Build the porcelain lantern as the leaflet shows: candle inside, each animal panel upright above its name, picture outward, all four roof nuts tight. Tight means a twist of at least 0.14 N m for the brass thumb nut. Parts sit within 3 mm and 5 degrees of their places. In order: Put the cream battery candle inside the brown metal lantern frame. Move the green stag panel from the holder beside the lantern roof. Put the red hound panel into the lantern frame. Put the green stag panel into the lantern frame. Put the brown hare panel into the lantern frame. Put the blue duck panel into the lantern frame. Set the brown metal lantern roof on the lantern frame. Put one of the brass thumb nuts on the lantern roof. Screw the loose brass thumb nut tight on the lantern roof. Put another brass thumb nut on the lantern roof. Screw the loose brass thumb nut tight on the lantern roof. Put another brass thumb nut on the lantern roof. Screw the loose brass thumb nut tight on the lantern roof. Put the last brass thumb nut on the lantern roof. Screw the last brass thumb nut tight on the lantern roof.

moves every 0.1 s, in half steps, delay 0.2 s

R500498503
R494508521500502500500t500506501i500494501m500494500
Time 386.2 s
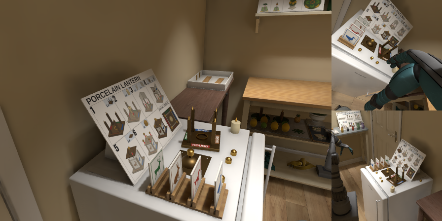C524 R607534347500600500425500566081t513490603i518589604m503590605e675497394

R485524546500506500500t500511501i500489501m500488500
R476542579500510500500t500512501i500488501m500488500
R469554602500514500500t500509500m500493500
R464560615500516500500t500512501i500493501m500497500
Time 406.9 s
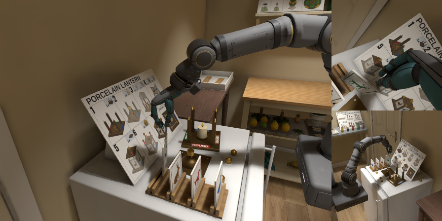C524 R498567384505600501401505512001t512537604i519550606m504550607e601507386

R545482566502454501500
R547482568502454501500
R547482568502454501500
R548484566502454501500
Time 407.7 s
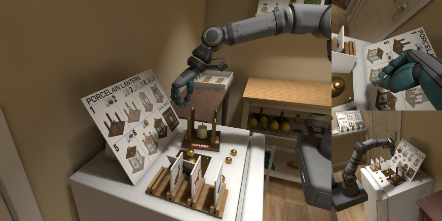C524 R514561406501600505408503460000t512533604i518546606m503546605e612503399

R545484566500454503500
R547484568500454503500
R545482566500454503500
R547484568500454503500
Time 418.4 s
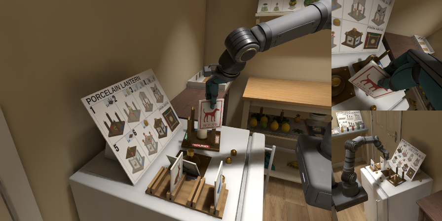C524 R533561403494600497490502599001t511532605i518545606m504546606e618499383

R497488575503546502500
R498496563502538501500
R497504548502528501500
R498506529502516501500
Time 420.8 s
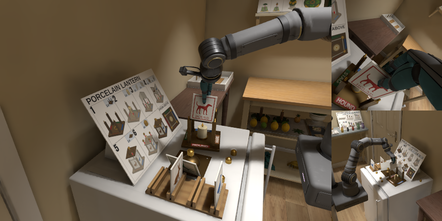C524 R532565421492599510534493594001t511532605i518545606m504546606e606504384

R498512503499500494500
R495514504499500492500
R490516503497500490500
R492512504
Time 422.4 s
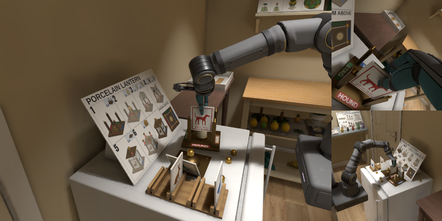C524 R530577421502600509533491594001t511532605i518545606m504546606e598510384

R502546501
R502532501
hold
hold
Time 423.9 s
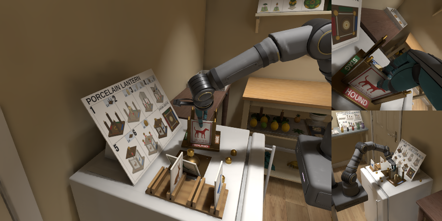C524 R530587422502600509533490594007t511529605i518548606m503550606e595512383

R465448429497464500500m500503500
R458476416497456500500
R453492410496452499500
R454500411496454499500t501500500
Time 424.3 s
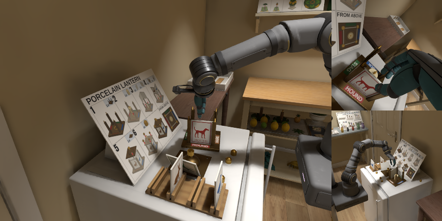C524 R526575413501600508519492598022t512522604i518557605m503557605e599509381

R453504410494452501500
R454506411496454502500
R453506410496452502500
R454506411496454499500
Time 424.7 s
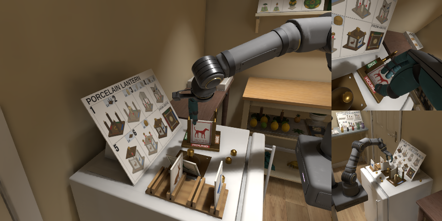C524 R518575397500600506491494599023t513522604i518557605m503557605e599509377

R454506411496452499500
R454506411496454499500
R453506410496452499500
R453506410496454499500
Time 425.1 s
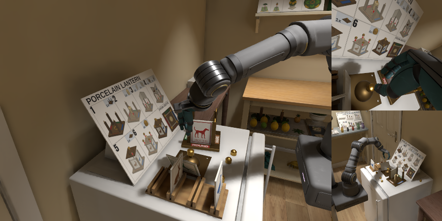C524 R511576382499600504464496593023t513522604i518557605m503557605e597512374

R453508410496452499500
R454508411496452499500
R456512415497454498500
R461516428498462499500
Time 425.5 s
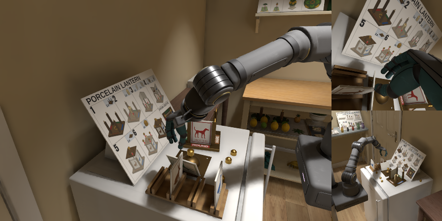C524 R504577368499600501443498582023t513522604i518557605m503557605e594515372

R471518446498472499500
R483514470497482500500
R494506488
R498500499499498502500
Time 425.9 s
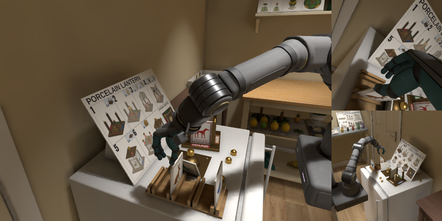C524 R497580355500600501426500567023t513522604i518557605m503557605e590520369

hold
hold
R504494505500494497500t500502500i500498500m500498500
R507488508502486494500
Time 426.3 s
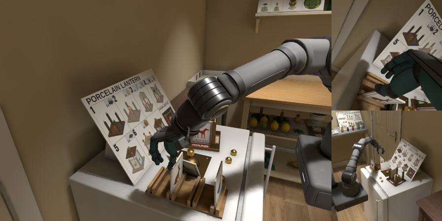C524 R496580353500600500423500564023t513522604i518557605m503557605e590521369

R511486508503476490500t500507499i499495499m500497499
R516490509506466485500t500501500i500499500m500499500
R517494510506460482500t500505499i500496499m500497499
R518498513507458480500t500498501i500501501m500500501
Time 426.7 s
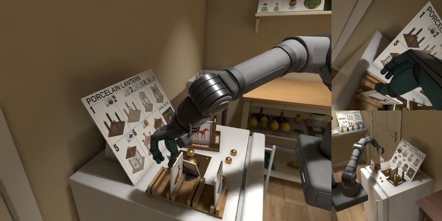C524 R497579353504600501418502557016t513526604i518554605m503555605e591519371

R518500513509458482500
R519500512510458483500
R520502510510456483500i500501500
R519502512509456484500
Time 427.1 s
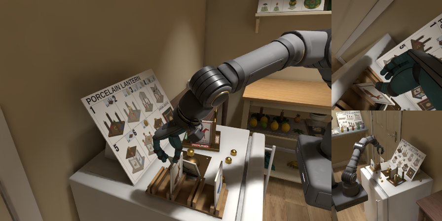C524 R500579355513599508407510536017t513525604i518554606m503554606e592517374

R519502512511456486500
R519502512514456485500
R520502510515456486500
R520502510514458488500
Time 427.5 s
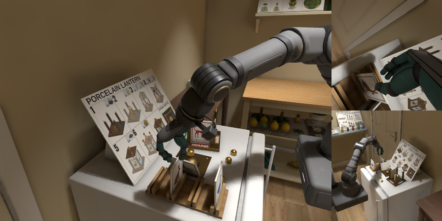C524 R504579357519596519402517512018t513524605i518555606m503555606e593515377

R520502510514458488500e507492520
R520502510516458489500
R520502510517456490500
R520502510516456492500
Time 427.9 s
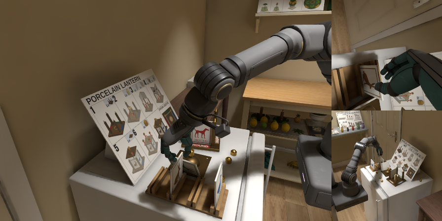C524 R507580359519593532403524489018t513524605i518555606m503555606e594513380

R521502508516456492500
R523504510516456492500
R523502510516456495500
R522502511518456496500
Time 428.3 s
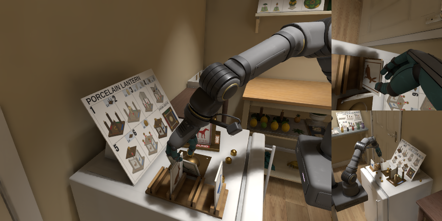C524 R510580361513588545410530467018t513524605i518555606m503555606e596511382

R522502511517456498500
R522504511517456498500
R522504511517456498500
R522506511518456499500
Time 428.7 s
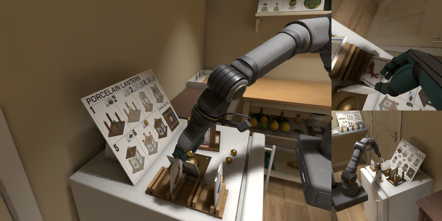C524 R513580362503583555420536451018t513524605i518555606m503555606e599509384

R523508510517456500500
R524514511517456500500
R523524512516458502500
R522536511516460502500
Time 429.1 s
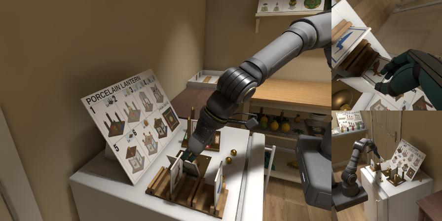C524 R516581364488577562435542436018t513524605i518555606m503555606e603506385

R517548510512468501500
R511552506509478502500
R506538505
hold
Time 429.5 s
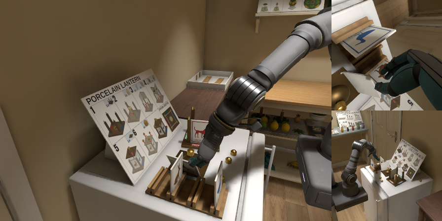C524 R519587366471571565452548426018t513524605i518555606m503555606e605505386

hold
R500500503
hold
R498500503
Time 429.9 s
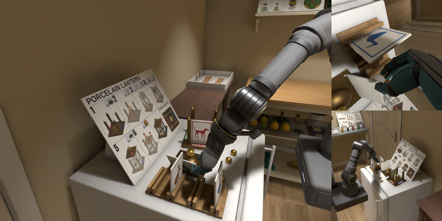C524 R520591366469570565454549426018t513524605i518555606m503555606e605505386

R496506509497498500500
R494514515
R492520521496498502500
R489522524496498502500
R489522524494496501500
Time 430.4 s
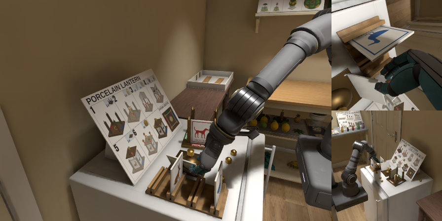C524 R519593368468570564455548425018t513524605i518555606m503555606e604506387

R489524524
R489524524496496499500
R490520523
R492514517497498500500
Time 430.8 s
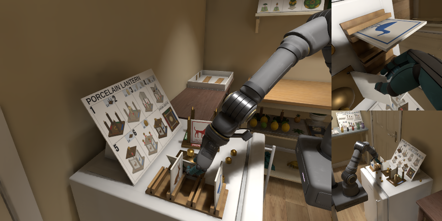C524 R517597372467572561456546423018t513524605i518555606m503555606e602507389

hold
hold
hold
Rt500507500i500496500m500495499
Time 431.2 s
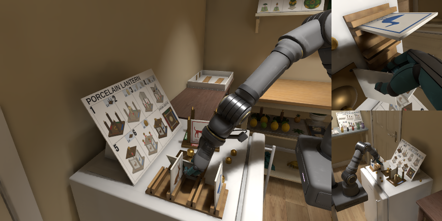C524 R516599373466573560457545422018t513524605i518555606m503555606e601508390

Rt500506500m500496500
Rt500507500i500496500m500496500
Ri500496500m500496500
Ri500496500m500495500
Rt500502500i500496500
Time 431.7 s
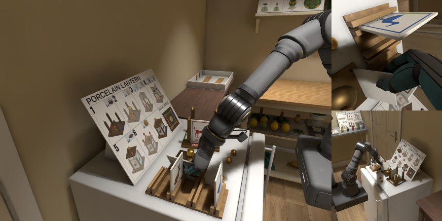C524 R516599373466573560457545422007t513531605i518551606m503550606e601508390

hold
Rt500503499m500498499
Rm500497498
Rt499502499i500498499
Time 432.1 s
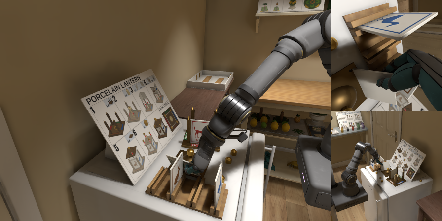C524 R516599373466573560457545422002t513532605i518547606m503547606e601508390

Rt499502499m500497498
Rt499503499i500498499m500496498
Rt499504498i500497499
R502498501
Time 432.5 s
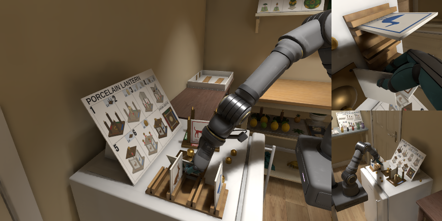C524 R516599373466573560457545422001t512532605i518546605m503545605e601508390

R502492504
R504488505
R502482507
R504482505
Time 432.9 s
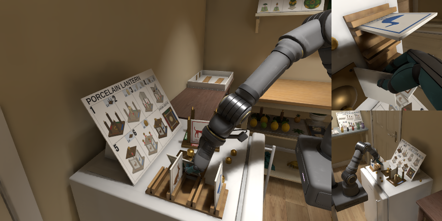C524 R516599374466573560457545422001t512532604i518545605m503545605e601507390

R502486504
hold
hold
hold
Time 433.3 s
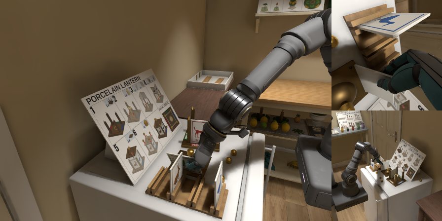C524 R516596374466573560457545422001t512531604i518545605m503545605e603507391

R503494502494502498500
R506488502486504495500
R510482503477506488500
R512478504471506486500
R511476506468506483500
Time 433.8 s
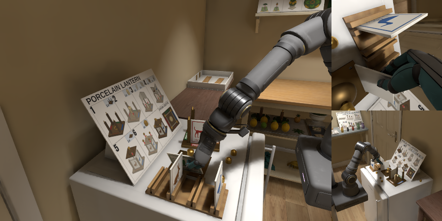C524 R517596374468575558457543421001t512531604i518545605m503545605e603507392

R510476507465508484500
R508476509465508484500
R507476510465508484500
R509476512465508484500
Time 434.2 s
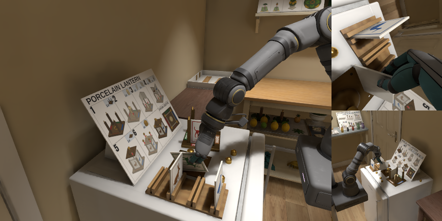C524 R519592374478588543457531415001t512531604i518545605m503545605e605508402

R508478513465508484500
R506478515465510484500
R508480516465510484500
R507478518465510484500
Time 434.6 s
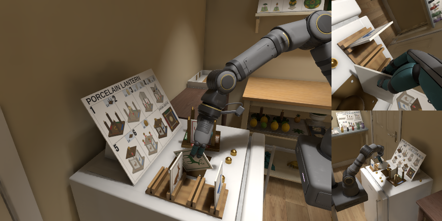C524 R521589375489596525455518413001t512531604i518545605m503545605e605511410

R507478518466510485500
R506478519466510485500
R510480517466510485500
R523474512472510484500e515516534
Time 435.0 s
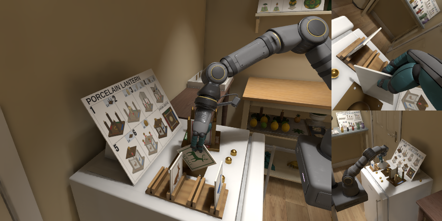C524 R522585377499600506451505413001t512531604i518545605m503545605e606514417

R539470504479510482500e526500522
R556470499483510480500e538486513
R565476496484508481500
R567488500484510481500
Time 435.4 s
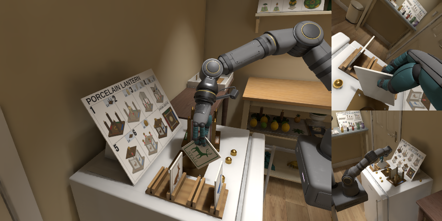C524 R526582379507599492446497416001t512531604i518545605m503545605e608516421

R569498504484510478500
R565516506482510477500
R560530507482510477500
R544542508484508481500
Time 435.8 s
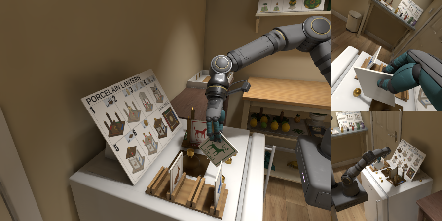C524 R537579378518597482441496419001t512531604i518545605m503545605e616513423

R530544507488508483500
R515532504
hold
R502504501500500497500
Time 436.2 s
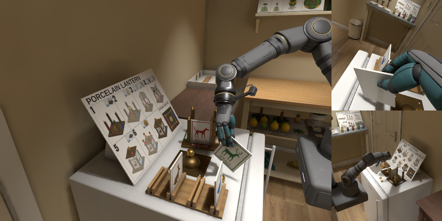C524 R546585379528592472436496423001t512531604i518545605m503545605e619514426

hold
hold
R496504502495500496500
R495510504492500491500
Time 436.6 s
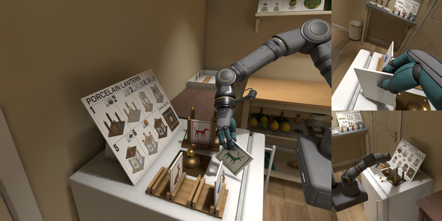C524 R547587379530591471436497424001t512531604i518545605m503544605e618515427

R490516507485500486500
R486518512482500481500
R482516517478500479500
R480514520478500479500
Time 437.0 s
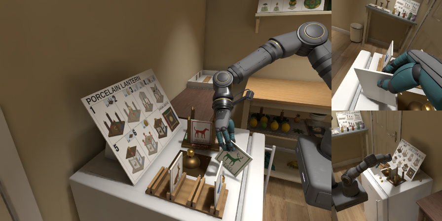C524 R546588379535587466435496424001t512531604i518545605m503544604e614520429

R480512520478500479500
R480514520478498479500
R481514518480498477500
R481516518478498479500
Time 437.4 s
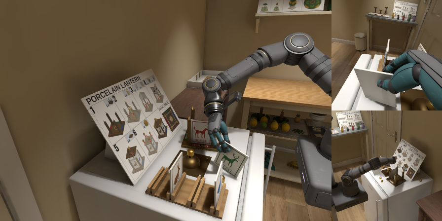C524 R543591382545577455435495424001t512531604i518545605m503544604e608529432

R484514518482500481500
R488514513484500485500
hold
R498504503496500495500
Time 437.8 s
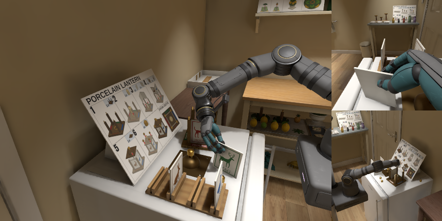C524 R540593385555565447435494424001t512531604i518545605m503544604e602537433

hold
hold
hold
hold
